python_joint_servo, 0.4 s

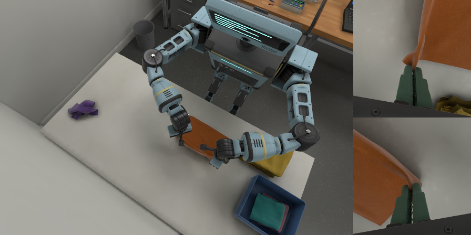R joints 124 20 -102 84 -84 81 -166, 555 -84 882, 0 -1 -100, 76 -65 0, 4. L joints 123 27 -99 84 94 -84 -35, 572 143 893, 0 0 -100, -100 2 0, 2. Torso joints 383. Base. Camera 868 85 1898, -35 -21 -91, -53 85 1
right.servo_j([2.166, 0.354, -1.776, 1.469, -1.468, 1.414, -2.904])
right.gripper.move(0.004)
left.servo_j([2.148, 0.478, -1.720, 1.467, 1.649, -1.467, -0.613])
left.gripper.move(0.002)
torso.move(0.383)
base.move(0.000, 0.000, 0.000)

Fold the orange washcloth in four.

right.servo_j([2.188, 0.389, -1.786, 1.583, -1.458, 1.404, -2.940])
right.gripper.move(0.000)
left.servo_j([2.177, 0.541, -1.728, 1.636, 1.660, -1.470, -0.512])
left.gripper.move(0.000)
torso.move(0.384)
